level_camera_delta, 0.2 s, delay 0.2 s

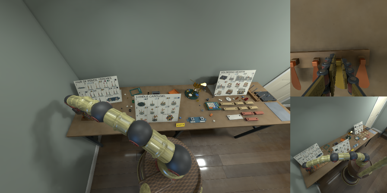R -562 884 432, 0 100 0, -100 0 -4, 12. Base. Camera 936, 1 79 61, 100 -1 0

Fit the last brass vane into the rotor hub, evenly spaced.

R499497499503501499497
